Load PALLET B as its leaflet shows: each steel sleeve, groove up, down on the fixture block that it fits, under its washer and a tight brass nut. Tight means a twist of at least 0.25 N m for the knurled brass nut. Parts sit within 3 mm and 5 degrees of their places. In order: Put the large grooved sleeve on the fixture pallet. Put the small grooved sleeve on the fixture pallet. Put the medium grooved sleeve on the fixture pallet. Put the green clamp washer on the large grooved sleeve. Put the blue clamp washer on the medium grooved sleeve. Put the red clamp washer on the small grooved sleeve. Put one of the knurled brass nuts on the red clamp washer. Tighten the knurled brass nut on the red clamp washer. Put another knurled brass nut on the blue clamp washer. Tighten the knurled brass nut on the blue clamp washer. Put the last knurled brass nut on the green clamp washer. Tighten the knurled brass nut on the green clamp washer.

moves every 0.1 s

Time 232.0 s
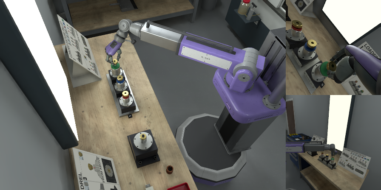C555 R457765496500600500424500435027t514525621i523568623m505568623r492529564l483531556e500716507

hold
Rt503528490m501485494
hold
hold
R501503500
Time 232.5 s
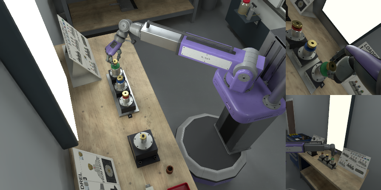C555 R457765496500600500424500435028t514525622i524567623m507568623r492529564l483531556e500715507

R501507500500504500500t504528489i498486496
R501507500500523500500
R500503500500544500500
R501499500500557500500
